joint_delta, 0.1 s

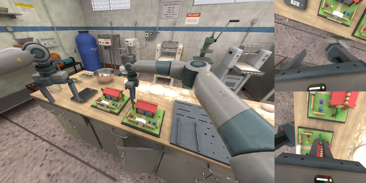R joints 98 12 -99 73 -80 85 -3, 694 -22 141, 0 -1 -100, 89 -45 1, 18. L joints 105 57 -89 102 -79 102 -133, 575 366 252, 0 0 -100, 0 -100 0, 128. Torso joints 752. Base. Camera 145 -5 594, 81 -7 -58, -9 -100 0

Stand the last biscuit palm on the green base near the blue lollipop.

R527535511539516521505500 L500499500500500500501500 B500500500
